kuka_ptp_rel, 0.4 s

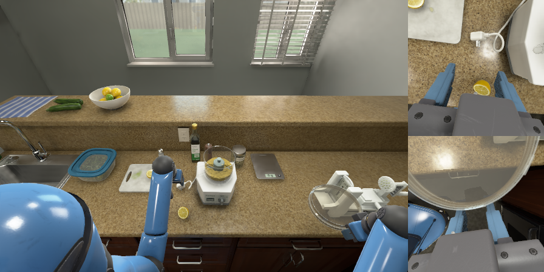R joints 13 20 112 2 -113 -44, 561 -319 1136, 32 -5 -95, 49 -85 21, 33. L joints 21 10 117 0 -105 1, 508 377 1096, 35 14 -93, 37 -93 0, 66. Torso joints 829. Base. Head 25 38. Camera 109 36 1768, 71 33 -62, 42 -91 0

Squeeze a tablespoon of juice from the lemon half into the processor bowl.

R: PTP_REL {A1 -9.57, A2 8.16, A3 -8.18, A4 -1.75, A5 -0.59, A6 3.36}
R: GRIP(1.5)
L: PTP_REL {A1 -0.24, A2 -0.05, A3 0.39, A4 -0.09, A5 -0.64, A6 -0.16}
